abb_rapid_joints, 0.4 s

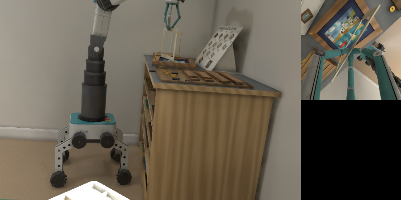R joints 127 45 -105 111 -67 90 60, 441 -123 1022, 0 0 -100, -100 -4 0, 0, tips 0 -8 199, 4 3 199, -5 3 198. Torso joints 272. Base. Camera -105 -1951 1016, 24 94 -23, 97 -22 8
MoveAbsJ [127.5,44.6,-105.2,110.7,-67.2,89.8,60.5], vmax, fine, tool0;
g_MoveTo 0.0;
Set_thumb [0.0,-8.0,198.9];
Set_index [4.0,2.5,198.7];
Set_middle [-5.0,2.7,198.5];
Set_torso [271.6];
Set_base [0.0,0.0,0.0];

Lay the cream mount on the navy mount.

MoveAbsJ [126.9,45.3,-106.0,112.1,-67.8,87.9,62.9], vmax, fine, tool0;
g_MoveTo 7.9;
Set_thumb [0.0,6.5,193.4];
Set_index [-8.0,-11.5,191.7];
Set_middle [6.0,-8.3,193.5];
Set_torso [272.5];
Set_base [0.0,-0.1,0.0];
